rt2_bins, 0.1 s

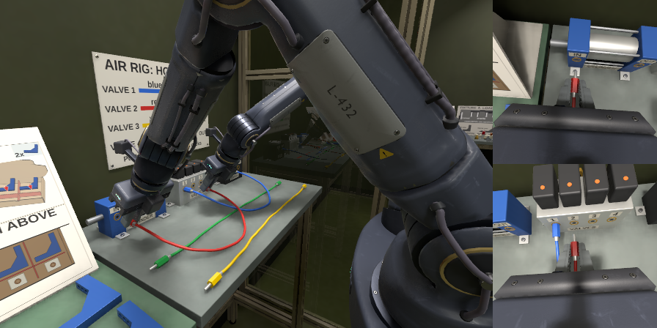R 615 -11 61, 60 0 -80, 0 -100 -1, 13. L 618 241 60, 59 0 -81, 0 -100 0, 13. Base. Camera 140 531 320, 50 -83 -26, -85 -52 1

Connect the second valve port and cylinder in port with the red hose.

0 133 127 128 127 128 129 254 133 128 128 128 128 128 254 128 128 128
